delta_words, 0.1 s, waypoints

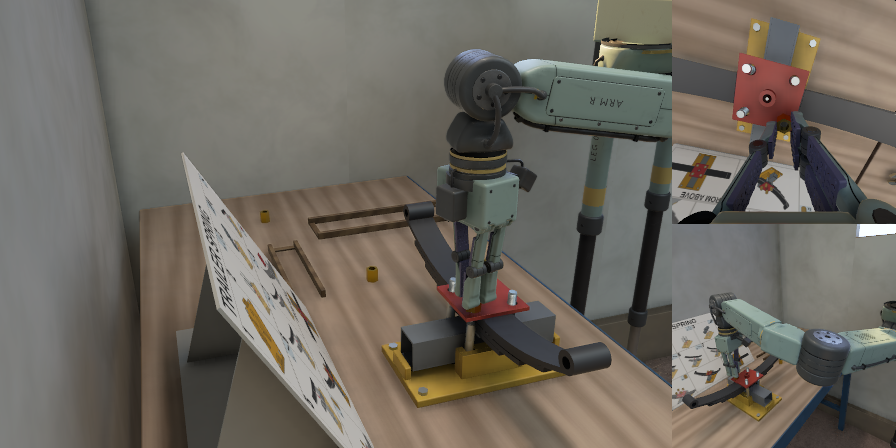R 153 380 693, 0 100 -1, 49 -1 -87, 17. Base. Camera 515, -1 39 92, 100 3 0

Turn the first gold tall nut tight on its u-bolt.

R right 1 cw 1 open 10 B500500500
